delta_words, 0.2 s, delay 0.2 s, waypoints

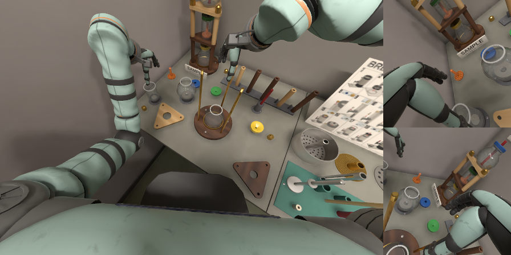R 98 267 327, -13 99 -5, -16 3 99, 68, tips 13 -1 105, 18 80 105, 3 80 105. L -155 351 402, 0 100 0, -23 0 -97, 81, tips 13 10 103, 18 -89 104, 3 -90 105. Base. Head 4 55. Camera 1321, -1 90 43, 100 1 0

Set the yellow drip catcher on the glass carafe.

R right 23 up 3 away 6 cw 9 tipright 1t500500500i500500500m500500500 L away 1 ccw 1 B500500500
